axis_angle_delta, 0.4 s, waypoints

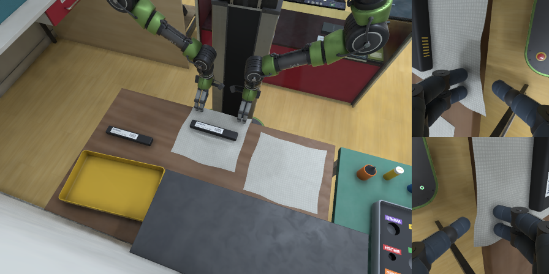R 153 -110 2, 56 -3 -83, 83 -4 56, 26, tips 0 -20 144, 12 23 146, -12 22 146. L 162 83 3, 57 -3 -82, -82 5 -57, 27, tips 0 22 145, 12 -23 146, -12 -22 146. Base. Camera 763 120 902, -45 -16 -88, -29 96 -2

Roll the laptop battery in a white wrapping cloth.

right position: 0.4 -0.1 0.4; gripper: 1.8; thumb: 0.0 0.6 -0.1; index: 0.0 -0.7 -0.1; middle: 0.0 -0.6 -0.1
left position: 0.6 0.0 0.2; gripper: 1.9; thumb: 0.0 -0.7 -0.1; index: 0.0 0.7 -0.1; middle: 0.0 0.6 -0.1
base: 0.0 0.0 0.0
